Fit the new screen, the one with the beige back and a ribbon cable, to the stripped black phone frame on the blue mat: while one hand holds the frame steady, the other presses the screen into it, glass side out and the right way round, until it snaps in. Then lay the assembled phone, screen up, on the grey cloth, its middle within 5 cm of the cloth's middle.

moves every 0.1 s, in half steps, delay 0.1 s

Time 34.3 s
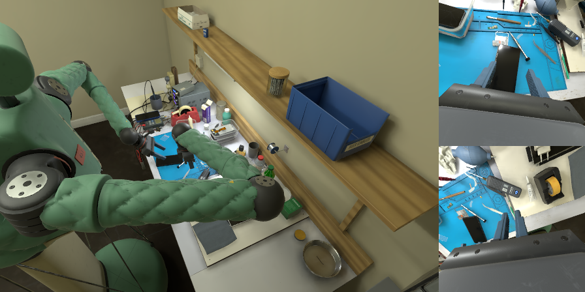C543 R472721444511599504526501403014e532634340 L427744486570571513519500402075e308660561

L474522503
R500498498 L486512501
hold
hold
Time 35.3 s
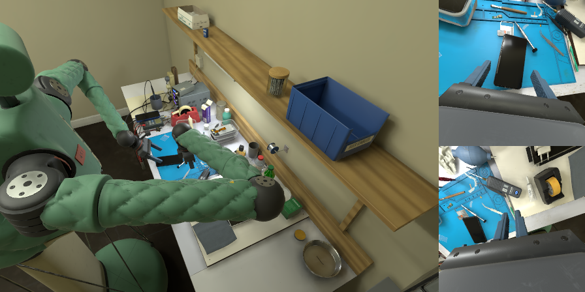C543 R472721444511599503526501403014e532634340 L423750487570571513518500402086e304658561

L506536497
L502528498
L500516498
L500508498
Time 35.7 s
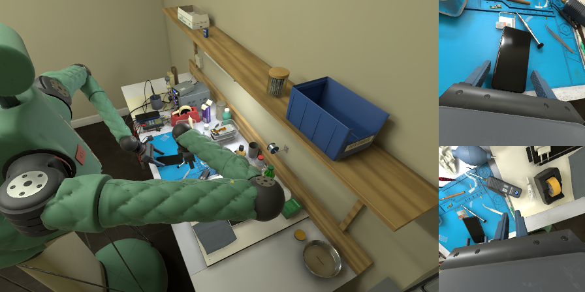C543 R472721444511599503526501403014e532634340 L424758487570571513518500402086e307664560

L500502498
hold
L500496498500498500460
L500498498500498500460
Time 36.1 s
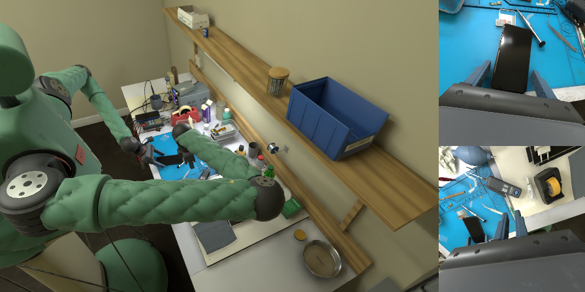C543 R472721444511599503526501403014e532634340 L425759487570571513518500402086e307665559

L500498498500500500460
hold
L498496498500500500490
L497496496500500500490
